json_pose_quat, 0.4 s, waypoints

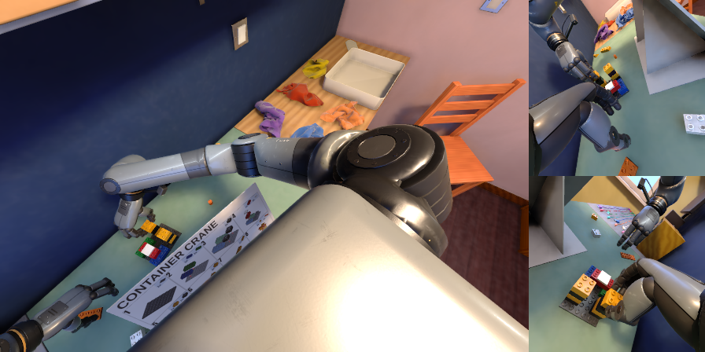R 500 135 99, 0 1 -100, -39 92 1, 27, tips 17 22 123, 25 65 125, 6 66 124, -13 42 56. L 373 323 94, 0 0 -100, -44 90 0, 50, tips 17 -13 124, 27 -80 125, 6 -80 124, -13 -40 66. Base. Camera 101 -45 737, 38 -34 -86, -66 -75 0
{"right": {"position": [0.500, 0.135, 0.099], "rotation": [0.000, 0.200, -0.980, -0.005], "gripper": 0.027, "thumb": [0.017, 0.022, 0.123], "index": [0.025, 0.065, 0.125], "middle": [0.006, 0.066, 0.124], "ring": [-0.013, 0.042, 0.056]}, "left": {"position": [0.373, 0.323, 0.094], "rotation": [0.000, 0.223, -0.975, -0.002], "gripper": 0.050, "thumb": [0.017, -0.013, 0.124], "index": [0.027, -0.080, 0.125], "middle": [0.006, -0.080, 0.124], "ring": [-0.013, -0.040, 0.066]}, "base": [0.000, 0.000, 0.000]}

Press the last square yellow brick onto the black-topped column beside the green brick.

{"right": {"position": [0.503, 0.135, 0.090], "rotation": [0.007, 0.200, -0.980, 0.001], "gripper": 0.011, "thumb": [0.019, 0.051, 0.114], "index": [0.024, 0.049, 0.119], "middle": [0.006, 0.054, 0.119], "ring": [-0.013, 0.041, 0.057]}, "left": {"middle": [0.006, -0.079, 0.124]}}
